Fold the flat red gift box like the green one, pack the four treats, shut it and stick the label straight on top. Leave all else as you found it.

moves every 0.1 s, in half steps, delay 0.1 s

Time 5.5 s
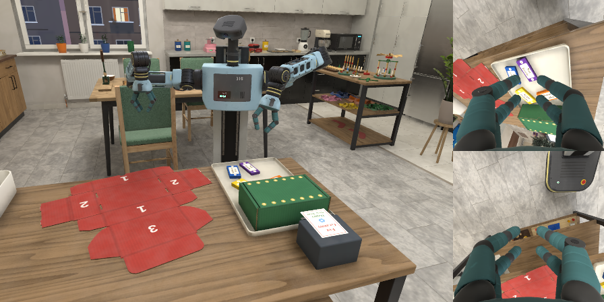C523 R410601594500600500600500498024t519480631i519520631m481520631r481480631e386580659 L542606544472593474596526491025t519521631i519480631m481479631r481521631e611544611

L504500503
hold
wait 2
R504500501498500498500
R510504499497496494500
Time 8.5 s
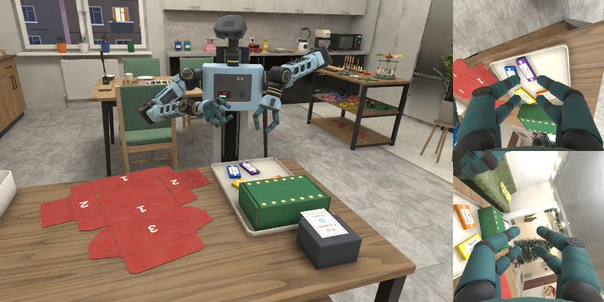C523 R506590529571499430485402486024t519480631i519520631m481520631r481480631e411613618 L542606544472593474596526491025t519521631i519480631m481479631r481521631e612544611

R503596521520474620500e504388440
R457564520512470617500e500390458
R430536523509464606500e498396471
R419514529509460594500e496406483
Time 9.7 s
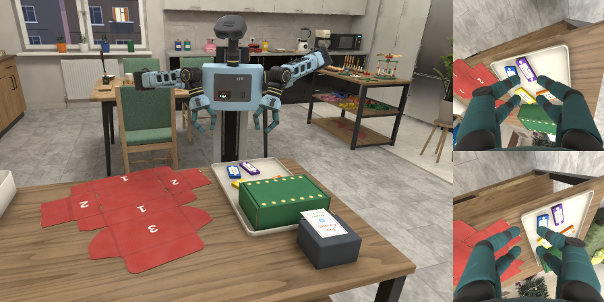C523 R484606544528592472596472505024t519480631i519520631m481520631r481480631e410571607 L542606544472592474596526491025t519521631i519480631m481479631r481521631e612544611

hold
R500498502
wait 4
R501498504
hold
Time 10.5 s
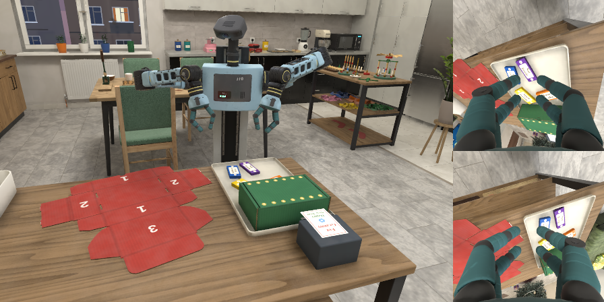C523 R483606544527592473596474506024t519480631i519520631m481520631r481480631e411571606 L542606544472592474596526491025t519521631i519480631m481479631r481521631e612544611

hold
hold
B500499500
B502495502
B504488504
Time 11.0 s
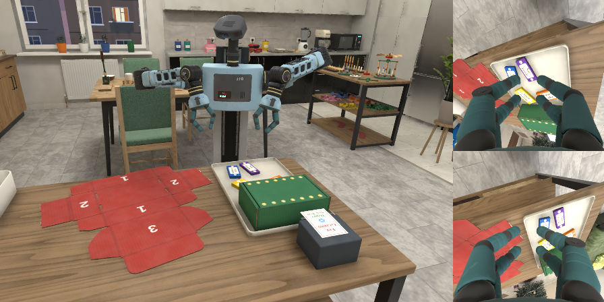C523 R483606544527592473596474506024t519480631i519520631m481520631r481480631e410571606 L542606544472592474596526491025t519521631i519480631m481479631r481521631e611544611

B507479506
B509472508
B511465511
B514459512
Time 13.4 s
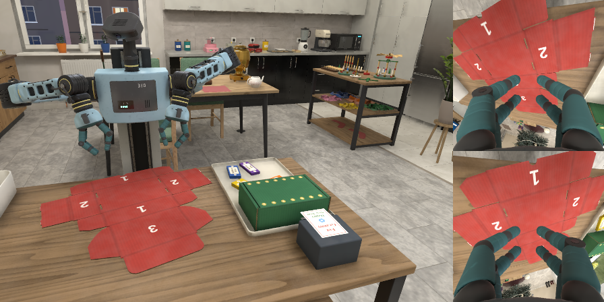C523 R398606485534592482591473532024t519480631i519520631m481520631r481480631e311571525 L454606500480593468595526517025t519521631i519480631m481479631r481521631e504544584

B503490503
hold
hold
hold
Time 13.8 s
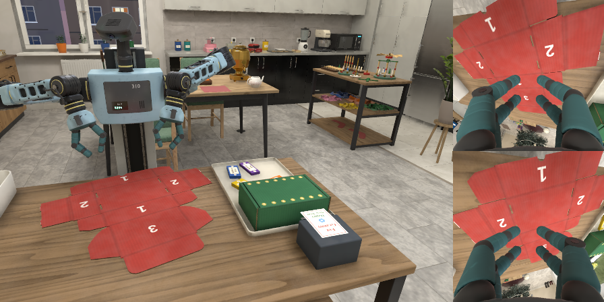C523 R395606482534592482591473533024t519480631i519520631m481520631r481480631e308571522 L451606498481593467595526518025t519521631i519480631m481479631r481521631e500544582

hold
hold
hold
hold
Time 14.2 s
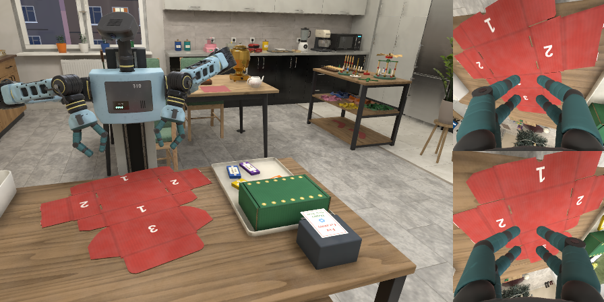C523 R395606482534592482591474533024t519480631i519520631m481520631r481480631e308571522 L452606498480592467595526518025t519521631i519480631m481479631r481521631e500544582

hold
R515512464492494497500 L512512473496494499500
R531524426485490494500 L524526443494490497500
R543534397479486491500 L533536420492486497500
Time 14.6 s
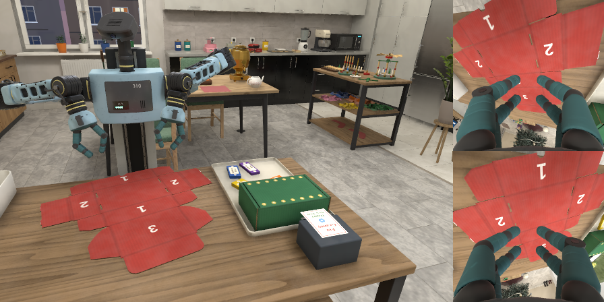C523 R397607479535592481590473535024t519480631i519520631m481520631r481480631e309571521 L453607496481592466594526520025t519521631i519480631m481479631r481521631e500545582

R546536389477486491500 L536538414490486497500e473522448
R545536391475486490500 L534536416490484497500e473526450
R545534395475486490500 L533534420490484497500e475538448
R542536399475486490500 L533536422490486497500
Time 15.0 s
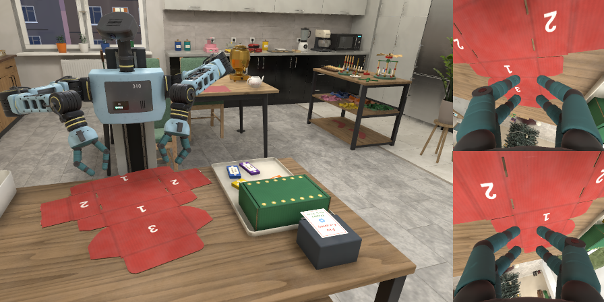C523 R405613459541587473585474546024t519480631i519520631m481520631r481480631e318575518 L459614480486591461593526527025t519521631i519480631m481479631r481521631e496549573

R542536401475486490500 L533538424490486497500
R540540405475488490500 L531542426491486495500
R539544411477488491500 L528546429491486495500
R531558426479490491500 L524558443490488497500
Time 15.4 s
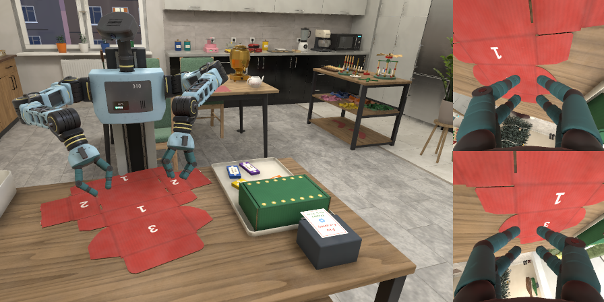C523 R413621439550580465578476557024t519480631i519520631m481520631r481480631e334582515 L465622465492589456591525534025t519521631i519480631m481479631r481521631e490558562

R524568445483494494500 L518568456
R512570469487498494500 L511570477
R506562489 L505564491e484534482
R498558500494500497500 L500556500498498498500
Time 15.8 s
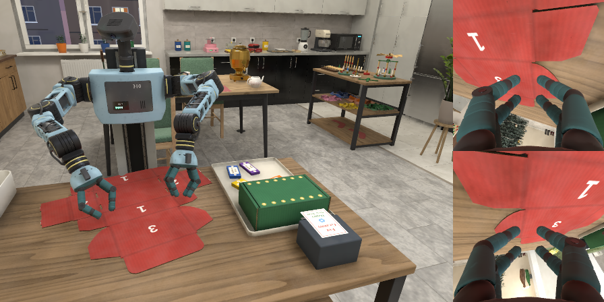C523 R416632432553575461576478561024t519480631i519520631m481520631r481480631e342587516 L468633459494588453590525536025t519521631i519480631m481479631r481521631e487565558

R499552504 L498552502
R497536504496500499500 L499534504
R500516502 L500518502
hold
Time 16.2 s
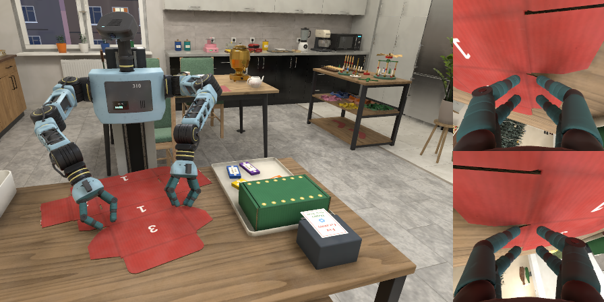C523 R416640432554574459576479562024t518480631i519520631m481520631r481480631e343592517 L468640459495588453590525537023t518519631i519480631m481479631r481521631e485568557

hold
R500504528517506508500t501499500e505484497 L482504512500506502500t501503501
R496502554532512515500t501498500e499472494 L466504524500510502500
R483502576540516518500 L458504541500516502500t501504501e526498516
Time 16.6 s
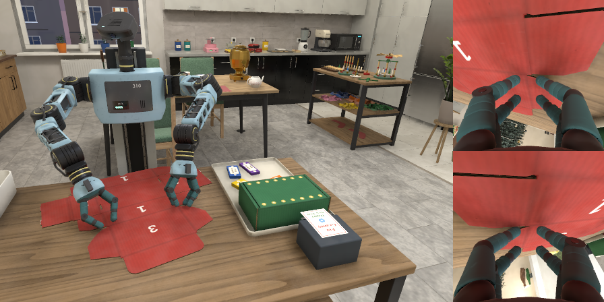C523 R417640434552577462577478560023t518480631i519520631m481520631r481480631e343591517 L467640459494588453590525535023t518519630i519480631m481479631r481521631e486568557

R470504587536520517500 L459504549500520500500
R459504589525520512500 L460504555500522500500
R455506591515520506500 L462504555500522502500
R453506592508520501500t501500501 L464504556500520502500
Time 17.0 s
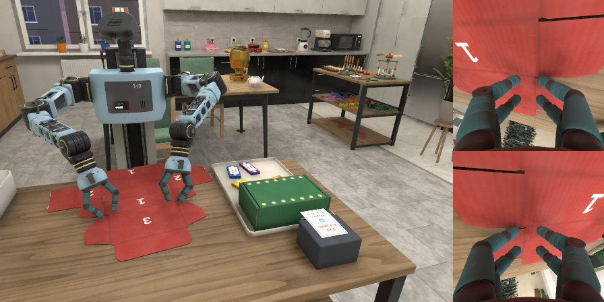C523 R411640448540587471585476546025t518479631i519520631m481520631r481480631e335587515 L460640467489588453594524524025t518521631i519480631m481479631r481521631e490566560

R457504589506520501500 L466504552502518502500t502502502
R471504565504514499500 L475506537502514502500
R483500536 L486500524t502501501
R479472521506500497500 L502474527503504506500e519490521
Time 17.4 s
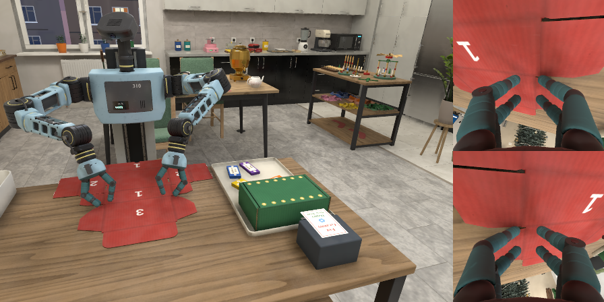C523 R405640461537587469590475537024t519480631i519520631m481520631r481480631e320586517 L455640475485588454596525515026t518522632i519480631m481479631r481521631e495564564

R466442528511498493500 L514444542504502513500e536478543
R446436557516496486500 L518436575505504521500t500499500e559482571
R434452586523494479500 L515452607508506529500t499498499e572500591
R427476605528494476500t499500499 L511476627511506534500
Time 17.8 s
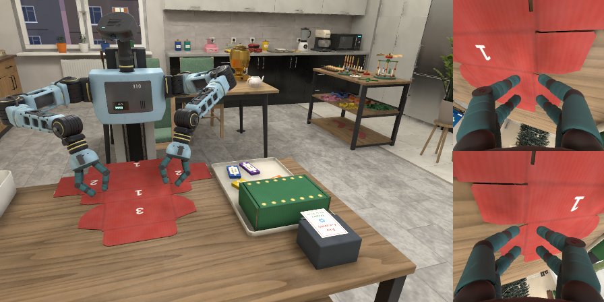C523 R398632468542587475588468536025t519479632i519520631m481520631r481480631e311583520 L457632484476587457594532514026t520522632i519480631m481479631r481521631e501561572

R427490607530492476500 L508490630513506536500
R426498609530492476500 L508496630513508536500
R428500611530492476500e410500580 L506498632513508536500
R428500613532492474500e415490587 L506500634513508538500
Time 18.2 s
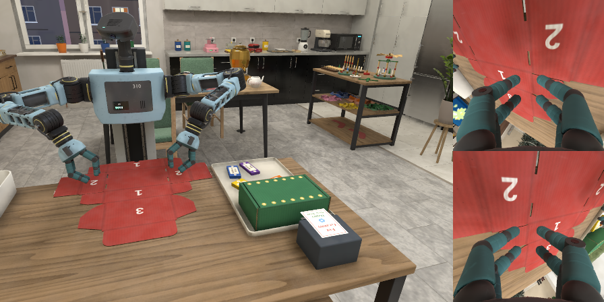C523 R386630486556583491580450532025t518479631i519520631m481520631r481480631e293585531 L459630506457583464585550513024t519520631i519480631m481479631r481521631e514566591

R428500613532492474500 L506502634513508538500
R428502611532492474500 L506504634513508538500
R428502611530492474500 L506502632513508536500
R428504611530492474500 L506504634513510536500
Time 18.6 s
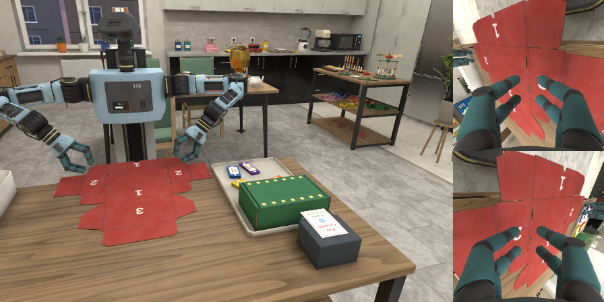C523 R372630509569572509568431524025t518479631i519520631m481520631r481480631e275582553 L459630533436572472571569514024t519520631i519480631m481479631r481521631e519578619

R431504605530492476500 L505502626513510534500
R453502574521494483500 L502502589509508525500
R477500537511496491500 L500500544
hold
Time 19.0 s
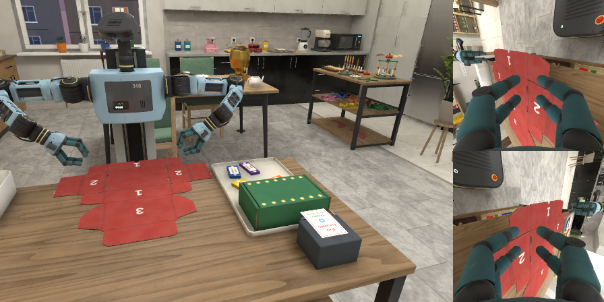C523 R363630523576562519560422517025t518479631i519520631m481520631r481480631e270578565 L460630549425562478560578516024t519520631i519480631m481479631r481521631e516583634

hold
hold
hold
hold
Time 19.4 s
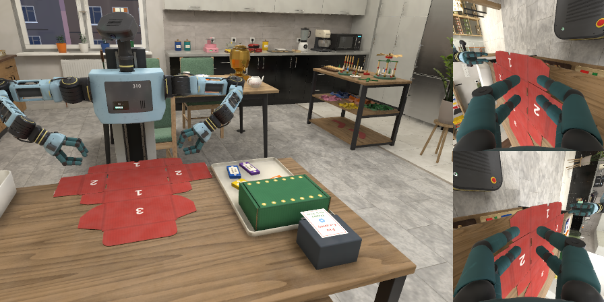C523 R363631523576562521559421516025t518479631i519520631m481520631r481480631e270578566 L460631550424561479559579516024t519520631i519480631m481479631r481521631e516583635

hold
L498500502
hold
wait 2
R501526504 L501526504
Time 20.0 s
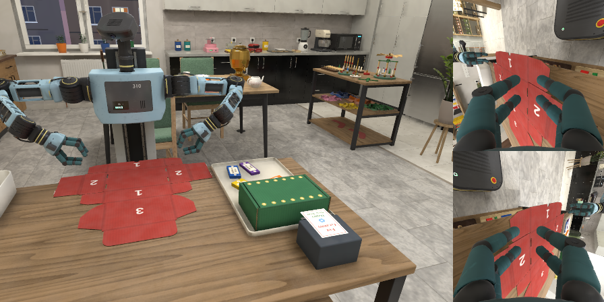C523 R363631523576562521559421516025t518479631i519520631m481520631r481480631e270578566 L459631550424561479559579516024t519520631i519480631m481479631r481521631e516583635

R503552505 L503552505
R503562505 L502562502502500500500
R505556505 L502556502
R507548505 L496548501
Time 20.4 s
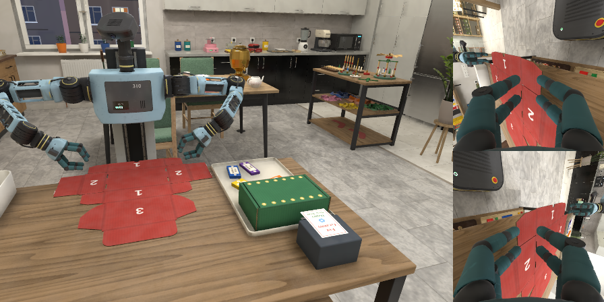C523 R363637524576561521559421516025t518479631i519520631m481520631r481480631e271579564 L460638550424561480559579516024t519520631i519480631m481479631r481521631e517583633

R513542508 L488542500500498498500
R529528512 L471528494
R542510514 L457510490
R546488515 L453488489
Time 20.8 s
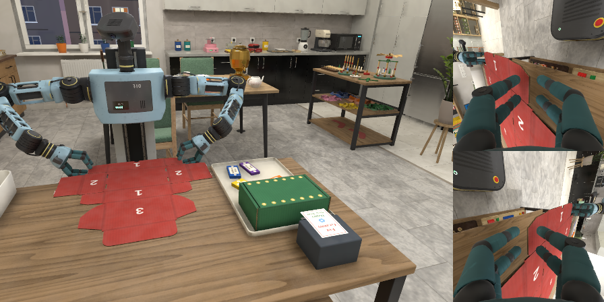C523 R366645524576561521559421516025t518479631i519520631m481520631r481480631e272582560 L458645549424562480559579517024t519520631i519480631m481479631r481521631e518582629

R539472513 L461472491
R523474509 L475474494
R511484506
hold
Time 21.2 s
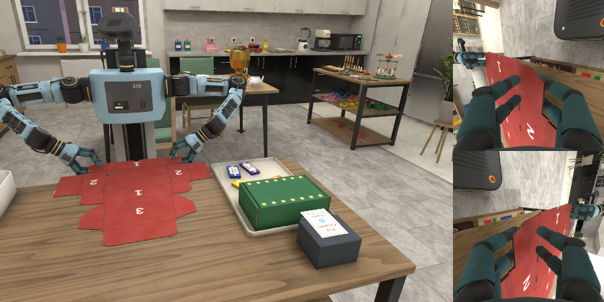C523 R373642526576562521560421516025t518479631i519520631m481520631r481480631e273583558 L451642547424562479560578517025t519520631i519480631m481479631r481521631e518582626

L500498502
hold
Rt500504500i500495500m500495500r500505500 Lt500495500i500506500m500506500r500494500
R500498502 L500496502
R500494502500500498500t500504500r500505500 L500494500500500502500t500495500i500506500m500506500r500494500
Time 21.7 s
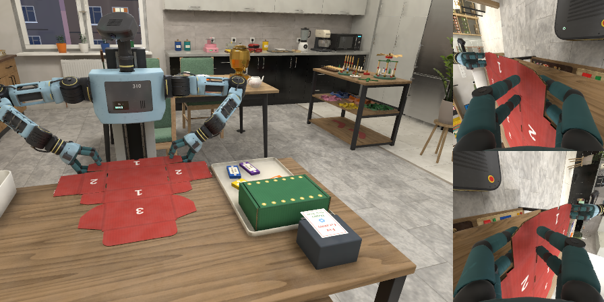C523 R373642526576561521559421516024t518480631i519520631m481520631r481480631e273583558 L450642547424562479559579517023t519520631i519480631m481480631r481520631e518582626

R500492500501500496500t500504500i500495500m500495500r500505500 L500494500497500504500t500495500i500506500m500506500r500494500
R500492500t500504500i500495500m500495500r500505500 L500494500t500495500i500506500m500506500r500494500
R500492500501500496500t500504500i500495500m500495500r500505500 L500494500499500504500t500495500i500506500m500506500r500494500
R500492502t500504500i500495500m500495500r500505500 L500492500499500504500t500495500i500506500m500506500
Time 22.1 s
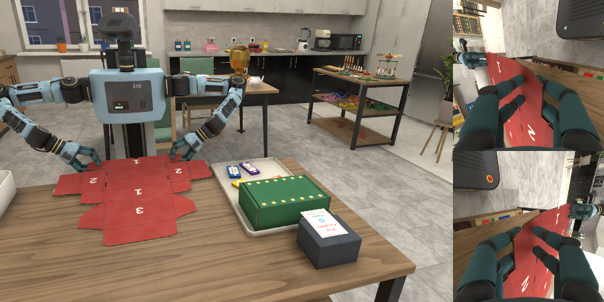C523 R373641526577560521558420516012t518485631i519514631m481514631r481486631e273583558 L450641547423561479558580516009t519513631i519488631m481488631r481513632e518582626

R500492500501500496500t500504500i500495500m500495500r500500499 L500492500t500495500i500501499m500506499r500499499
R500492500t500504500i500495500m500495500r500499499 L498492502497500504500t500499500i500503499m500503499r500497499
R500492500501500496500t500504501i500501500m500495500r500499500 L498492502t500494497i500512495m500510495r500487495
R500492500505502497500t500502499i500496498m500496498r500506498 L500492500501498504500t500488494i500521490m500518490r500478490
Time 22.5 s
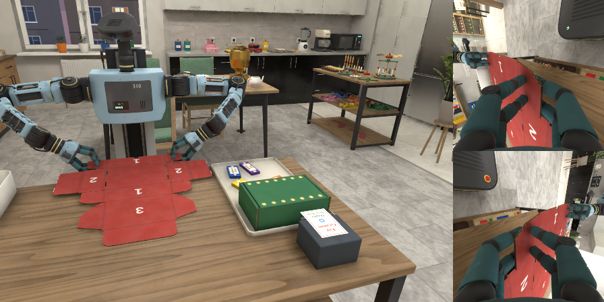C523 R374639526578559521557419515004t518489631i519509631m481508631r481487631e273582558 L450640547422559479557581516003t519509632i519490632m481492632r481512632e518582626

R501490496518514499500t500508496i500486493m500488494r500516494 L503490496515488510500t500484491i500527485m500524486r500473485
R500488488534526503500t500513492i500477487m500480487r500524488 L505488491530474516500i500525485
R498486484546534504500t500515492i500477487m500477486r500523488 L506488487542466518500r500476486
R497486481550538507500m500477485 L508488485546462519500i500523486
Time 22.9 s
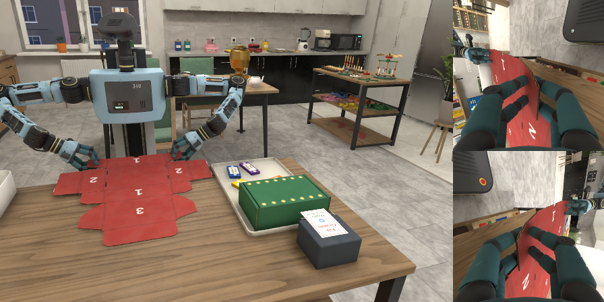C523 R374638525580555521557418499000t518491630i519506630m481506631r481491630e273582558 L450638546420555478549582530000t519508630i519493630m481493631r481507631e518582626

R496486483549540509500i500481489m500476485r500519489 L510488485548460517500i500522487m500525485r500478487
R494488483549540513500i500482490m500475484r500518490 L510488485548458515500i500520488m500526484r500479487
R494492483548540515500i500483491m500474484 L510490487551460511500i500519489r500480488
R494494483550540517500 L510494487551460511500
